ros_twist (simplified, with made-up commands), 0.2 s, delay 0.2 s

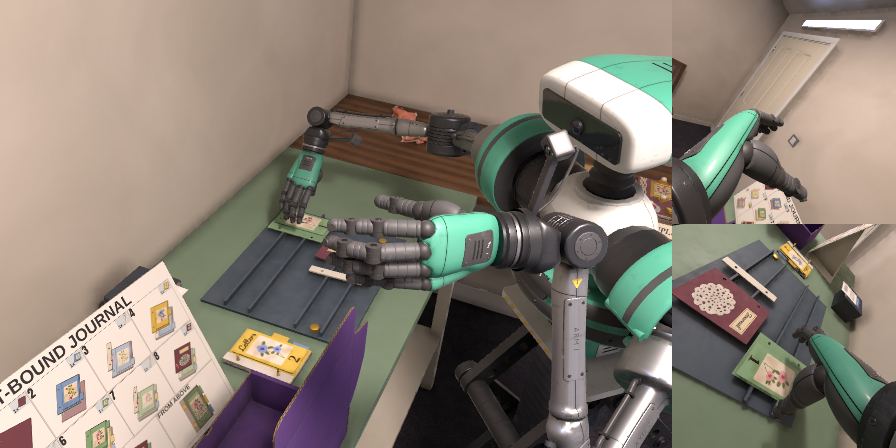R 319 -659 78, -7 -12 -99, 60 78 -14, 96, tips 0 -1 124, 21 130 107, 4 131 108, -13 131 104, -30 124 84. L 500 178 610, 73 -67 -11, -68 -70 -22, 96, tips 15 12 123, 21 -106 124, 4 -106 125, -13 -107 122, -28 -104 102. Base. Camera 708 705 979, -27 -79 -56, -96 28 6

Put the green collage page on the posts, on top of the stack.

right_twist: {linear: {x: 0.000, y: 0.000, z: 0.000}, angular: {x: 0.00, y: 0.00, z: 0.00}}
right_gripper: {position: 0.096}
right_thumb: {thumb_x: 0.000, thumb_y: 0.000, thumb_z: 0.000}
right_index: {index_x: 0.000, index_y: 0.000, index_z: 0.000}
right_middle: {middle_x: 0.000, middle_y: 0.000, middle_z: 0.000}
right_ring: {ring_x: 0.000, ring_y: 0.000, ring_z: 0.000}
right_little: {little_x: 0.000, little_y: 0.000, little_z: 0.000}
left_twist: {linear: {x: 0.000, y: 0.000, z: 0.000}, angular: {x: 0.00, y: 0.00, z: 0.00}}
left_gripper: {position: 0.096}
left_thumb: {thumb_x: 0.000, thumb_y: 0.000, thumb_z: 0.000}
left_index: {index_x: 0.000, index_y: 0.000, index_z: 0.000}
left_middle: {middle_x: 0.000, middle_y: 0.000, middle_z: 0.000}
left_ring: {ring_x: 0.000, ring_y: 0.000, ring_z: 0.000}
left_little: {little_x: 0.000, little_y: 0.000, little_z: 0.000}
cmd_vel: {linear: {x: 0.000, y: 0.000}, angular: {z: 0.00}}
